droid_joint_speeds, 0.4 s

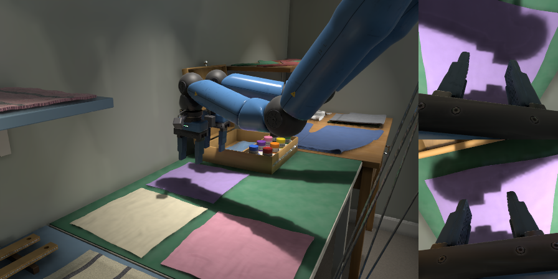R joints -21 35 64 -1 -97 -73, 613 -15 95, 5 0 -100, -100 -6 -5, 51. L joints -10 28 77 0 -102 -77, 604 129 95, 5 0 -100, 100 6 5, 51. Torso joints 671. Base. Camera 5 877 426, 55 -79 -27, -82 -57 -1

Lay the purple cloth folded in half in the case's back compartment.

[-0.06, 0.16, -0.51, 0.02, 0.26, 0.07, 0.46, 0.09, 0.02, -0.26, 0.03, 0.15, -0.09, 0.46, 0.000, 0.000, 0.000, 0.000]
